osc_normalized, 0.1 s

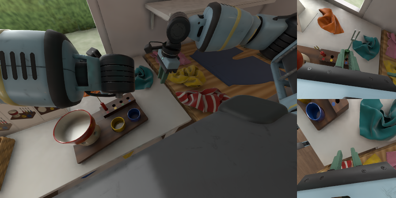R 487 -242 143, 3 15 -99, 98 -18 0, 28. L 509 -36 182, 70 4 -72, 14 -99 8, 14. Base. Head -26 54. Camera 193 -32 472, 52 -25 -81, -43 -90 0

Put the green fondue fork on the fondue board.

[0.000, 0.000, 0.000, 0.000, 0.000, 0.000, 0.50, -0.008, 0.022, -0.067, 0.032, -0.028, -0.045, 0.83, 0.000, 0.000, 0.000, 0.000, 0.000]
